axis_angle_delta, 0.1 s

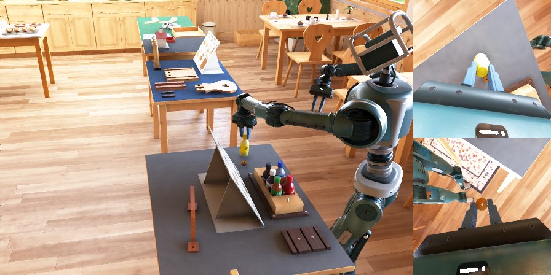R 349 -258 1064, 0 48 -88, 100 1 0, 24. L 598 39 973, 0 -20 -98, -100 2 -1, 24. Base. Camera -180 1628 1904, 47 -74 -47, -84 -54 1

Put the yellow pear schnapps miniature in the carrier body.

right position: -0.1 0.0 0.1; rotation: -0.36 -0.93 -0.10 0.1; gripper: 0.0
left position: -3.0 2.0 3.0; rotation: 0.01 0.01 -1.00 4.3; gripper: 0.0
base: 0.0 0.0 0.0
